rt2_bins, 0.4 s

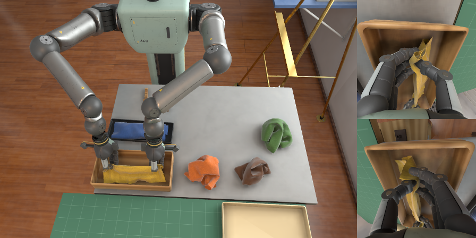R 668 -164 833, 27 5 -96, -96 0 -27, 0, tips 0 -7 145, 23 -5 143, 0 9 150, -23 -2 145. L 669 29 831, 29 -4 -96, 96 -1 29, 0, tips 0 5 142, 23 -4 144, 0 -12 148, -23 -6 145. Base. Camera 1092 184 1870, -54 -6 -84, -5 100 -4

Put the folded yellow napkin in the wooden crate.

0 127 128 126 128 133 128 255 128 128 128 128 128 128 128 128 128 128 128 128 127 128 126 128 133 130 255 128 128 128 128 128 128 128 128 128 128 128 128 128 128 128
